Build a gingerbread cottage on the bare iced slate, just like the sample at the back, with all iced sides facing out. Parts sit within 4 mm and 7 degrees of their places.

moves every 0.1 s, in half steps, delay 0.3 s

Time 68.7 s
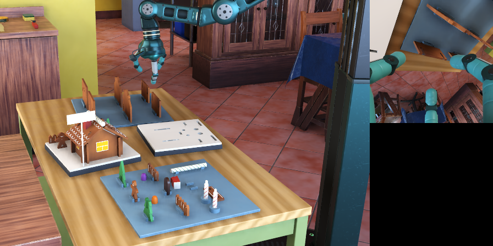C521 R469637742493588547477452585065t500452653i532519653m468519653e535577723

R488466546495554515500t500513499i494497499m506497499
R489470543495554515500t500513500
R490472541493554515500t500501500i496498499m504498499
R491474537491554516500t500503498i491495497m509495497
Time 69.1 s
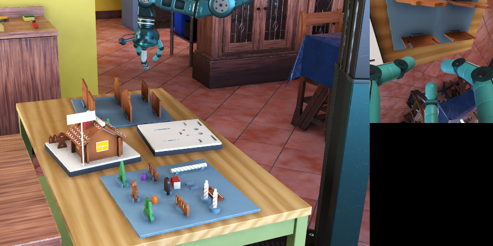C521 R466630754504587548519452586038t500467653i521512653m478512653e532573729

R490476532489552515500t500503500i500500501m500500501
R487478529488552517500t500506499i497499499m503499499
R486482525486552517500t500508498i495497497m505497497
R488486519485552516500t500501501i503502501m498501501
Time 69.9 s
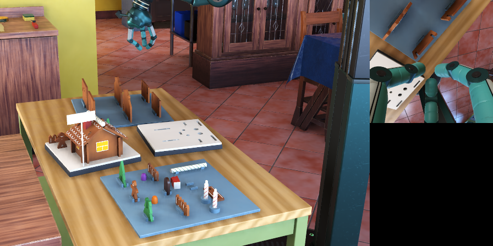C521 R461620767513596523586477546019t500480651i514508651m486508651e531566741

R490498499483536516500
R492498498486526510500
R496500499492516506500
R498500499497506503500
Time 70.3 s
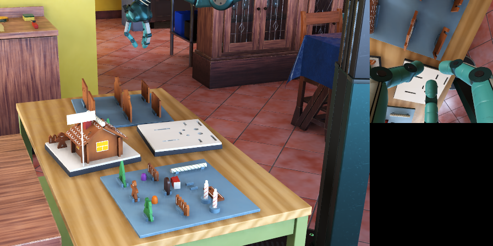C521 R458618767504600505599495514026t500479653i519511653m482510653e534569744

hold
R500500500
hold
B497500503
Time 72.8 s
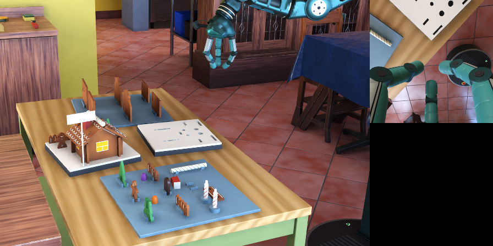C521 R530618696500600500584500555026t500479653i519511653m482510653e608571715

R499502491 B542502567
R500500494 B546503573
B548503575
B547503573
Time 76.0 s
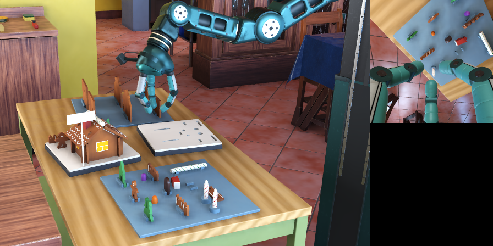C521 R482619588501600500569500573026t500479653i519511653m482510653e555571626

R498520499e500518500
R500528500e500528500
R502536501e500536500
R502544501e500540500
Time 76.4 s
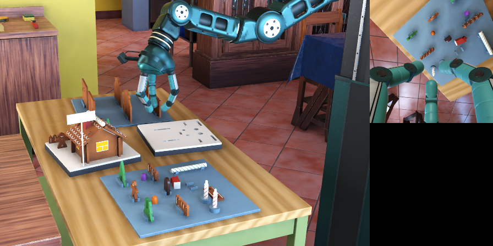C521 R483619589500600500569500573026t500479653i519511653m482510653e555572626

R500550500e500542500
R500546500e500542500
R500540500e500540500
R500538500e500538500
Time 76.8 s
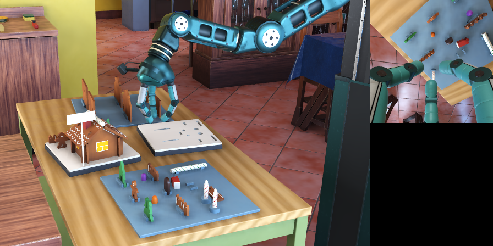C521 R483627589500600500569500573026t500479653i519511653m482510653e555579626

R500538500e500538500
R500540500e500540500
R500542500e500542500
R500540500e500542500
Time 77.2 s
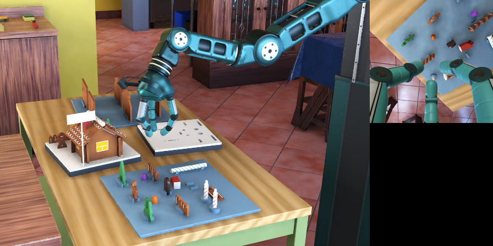C521 R483637589501600500569500573026t500479653i519511653m482510653e555588626

R500538500e500540500
R500536500e500538500
R500538500e500538500
R500540500e500540500
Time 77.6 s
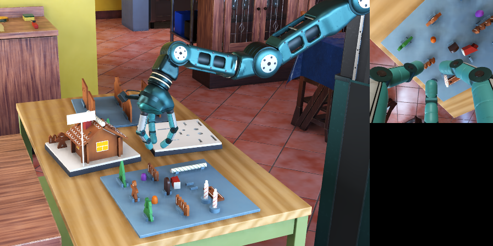C521 R483646589501600500569500573026t500479653i519511653m482510653e555597626

R500540500e500542500
R500542500e500542500
R500540500e500542500
R502542499e500542500
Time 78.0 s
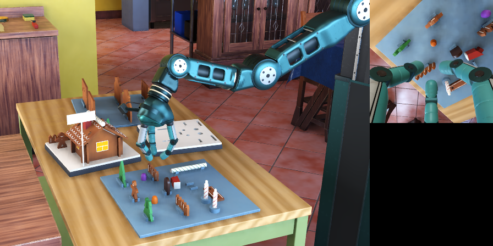C521 R483654589500600500569500573026t500479653i519511653m482510653e555606626

R501540498e500540500
R500538500e500540500
R500532500e498540499
R500522500e498532499
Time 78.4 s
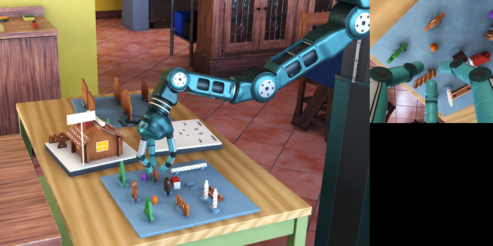C521 R483664589501600500569500573026t500479653i519511653m482510653e555615626

R500510500
hold
hold
hold
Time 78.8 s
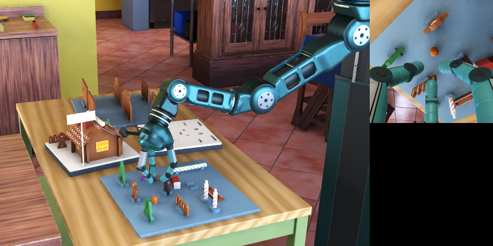C521 R483671588501600500569500573026t500479653i519511653m482510653e555623626

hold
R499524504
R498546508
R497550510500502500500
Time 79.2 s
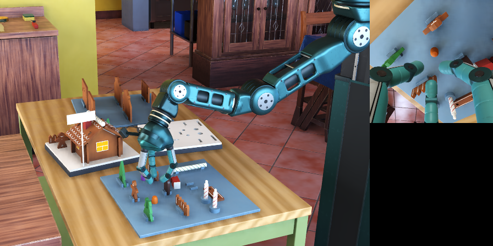C521 R483671589500600500569500573026t500479653i519511653m482510653e555624626

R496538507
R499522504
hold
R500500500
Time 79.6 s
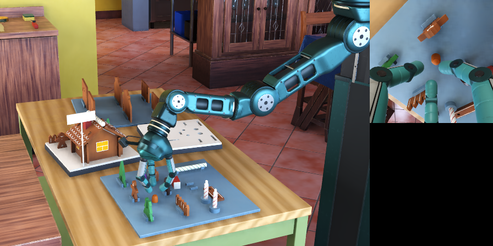C521 R482679590501600500569500572026t500479653i519511653m482510653e555625627

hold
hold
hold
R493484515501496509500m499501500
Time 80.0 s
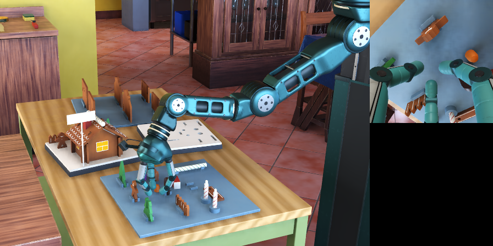C521 R482681590500600500569500572026t500479653i519511653m482510653e555625628

R486468531505488518500
R482460551506480527500
R480458565507472531500
R483466568507464531500
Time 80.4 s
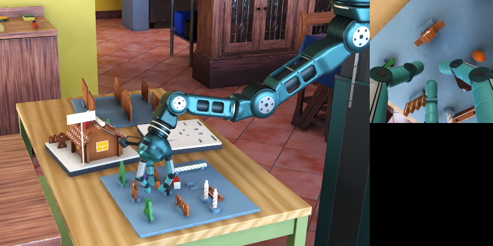C521 R481678592496600501567502574026t500479653i519511653m482511653e556627628

R489478564508458528500
R499490552509454519500
R507500540510452509500
R513512525515452498500
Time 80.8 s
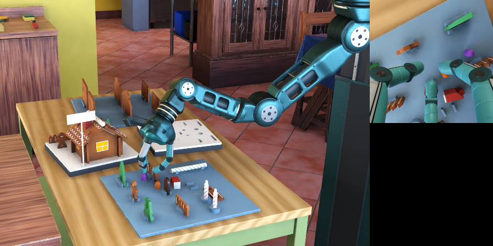C521 R476670606472596502547512588027t500479653i519511653m481511653e561636636

R520522510519454491500
R522532496522458488500
R522538490525464487500
R516538488521474488500
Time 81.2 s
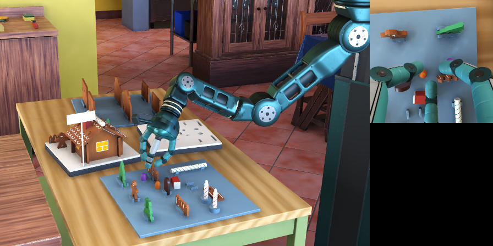C521 R478671614467594500512504599027t500479653i519511653m481511653e561639643

R509532490513484491500
R506520495507494496500
hold
hold
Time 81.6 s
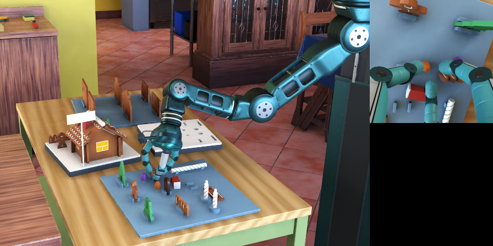C521 R483679612475596508487489599027t500479653i519511653m481511653e558635640

R495514503
R492528506501500498500
R491532508
R494526506
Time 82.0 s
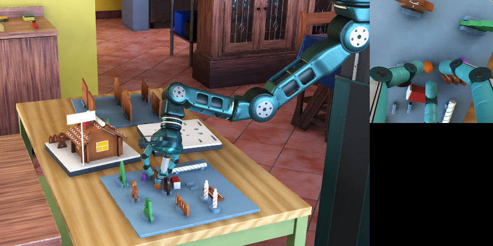C521 R483681611475596509486487598027t500479653i519511653m481511653e558634639

R498514501
hold
R500500500
hold
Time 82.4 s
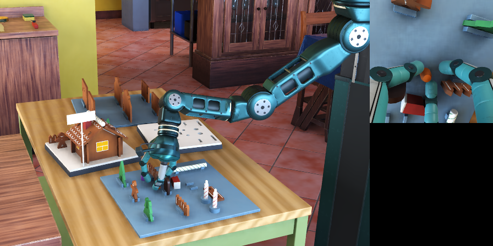C521 R481687613476597510486486598027t500479653i519511653m481511653e557632639

Rt500504500i497498500m503498500
Rt500506500i495497500m505497500
Rt500506500
Rt500505500i495497500m505497500
Rt500503498i497498498m504498498
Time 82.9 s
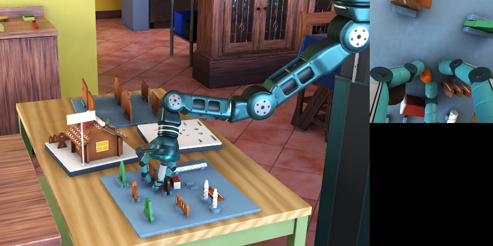C521 R481687613476597510486487598024t500480653i518510653m482510653e557632639

Rt500506496i494497496m508495495
R499496498
R496478493494498500500t500507497i496497498m508495496
R491454487486498498500
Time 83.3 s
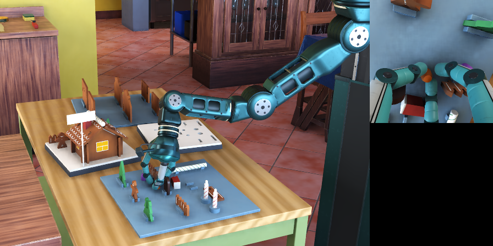C521 R481687613476597510486487598016t500484653i512507652m485509653e557632639

R485430481475498494500
R479414475463496493500
R479404479457494491500
R480398490454492492500
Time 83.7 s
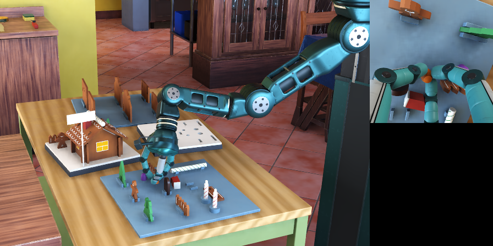C521 R480680610477597502485494599011t500485652i507504649m485509652e555631640

R486398504456488493500
R492400520458488493500
R497408543463490497500
R501420563471492499500
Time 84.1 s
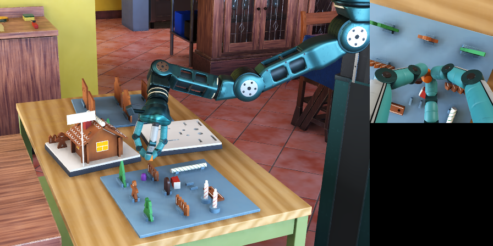C521 R476659606483594470480527594011t500485652i507504649m485509652e548620646

R508440582481498500500
R515462595489504501500
R520484598499510502500
R521500601506516502500
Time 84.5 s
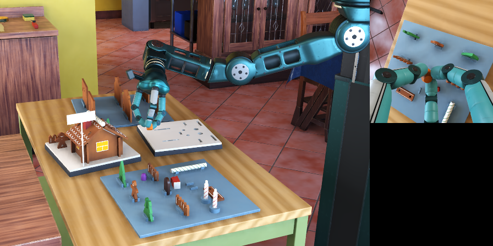C521 R475639616487584447474549583011t500485652i507504649m485509652e543611657

R524512599511522499500
R524522597513526498500
R527530596516526496500
R527532594516528496500
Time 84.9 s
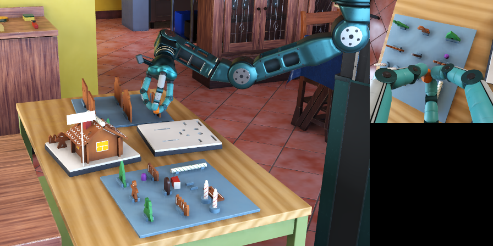C521 R480637638481584449482548586011t500485652i507504649m485509652e548618669

R530536593518530495500
R533540590518530495500
R534542586519530493500
R535544584519530491500
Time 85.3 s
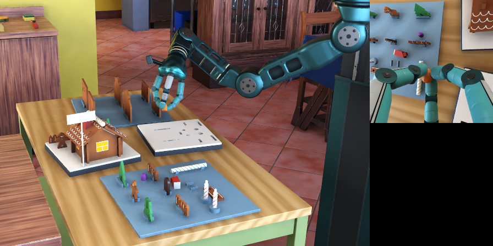C521 R485643660473589463502538592011t500485652i507504649m485509652e556628677

R537546583521530492500
R540548581521530492500
R542550580520530489500
R545552579520528489500
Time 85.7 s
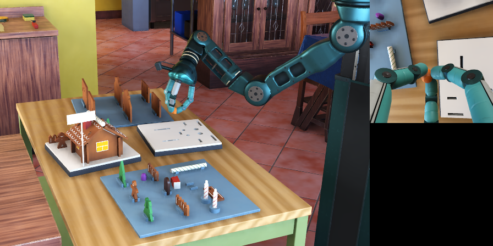C521 R493653680472594483525524594011t500485652i507504649m485509652e564636682

R546554575520528489500
R547556571521528488500
R547554565521528488500
R545552558520524489500
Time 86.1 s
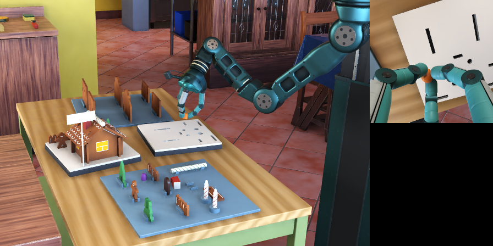C521 R503664698477597503547508588011t500485652i507504649m485509652e572643684

R537542543516518490500t500505498m509496496
R527532529511514493500
R514516515
R505504504502502499500
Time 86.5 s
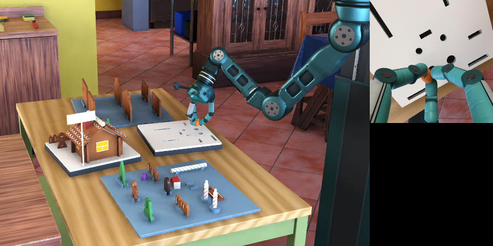C521 R514676712488597520563491577011t500485652i507504649m485509652e580649683

hold
R499500498m509496496
Rm509496496
Rm509496496
